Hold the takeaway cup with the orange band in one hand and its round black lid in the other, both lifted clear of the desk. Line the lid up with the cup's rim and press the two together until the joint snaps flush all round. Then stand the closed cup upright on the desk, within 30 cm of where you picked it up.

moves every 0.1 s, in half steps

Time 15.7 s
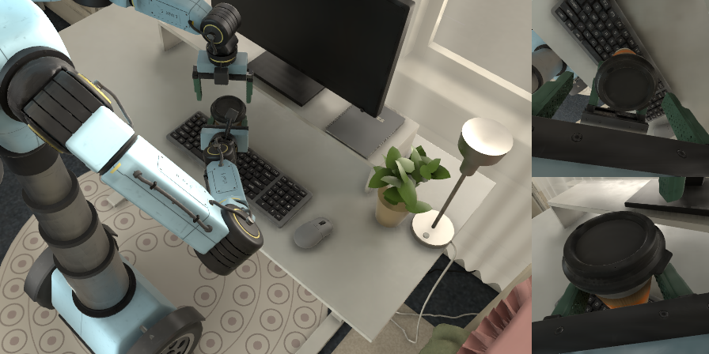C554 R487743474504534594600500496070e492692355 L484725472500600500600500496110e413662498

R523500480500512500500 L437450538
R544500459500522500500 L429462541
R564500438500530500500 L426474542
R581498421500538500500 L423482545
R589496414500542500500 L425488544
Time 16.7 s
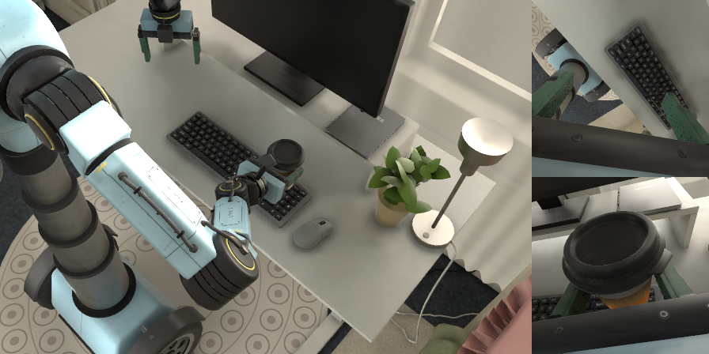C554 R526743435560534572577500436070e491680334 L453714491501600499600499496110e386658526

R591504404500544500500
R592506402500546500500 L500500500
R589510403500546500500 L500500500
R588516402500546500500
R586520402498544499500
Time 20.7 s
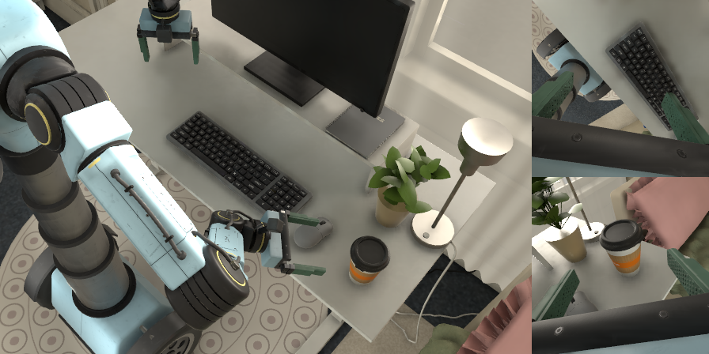C554 R540744381594535505505500400110e487673325 L453714491500600499600500496110e385658526

hold
hold
hold
hold
hold
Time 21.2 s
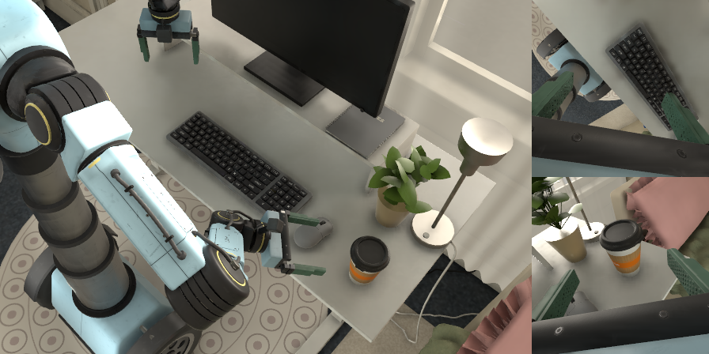C554 R540744381594534505505500400110e487673325 L453714491500600499600500496110e385658526

done
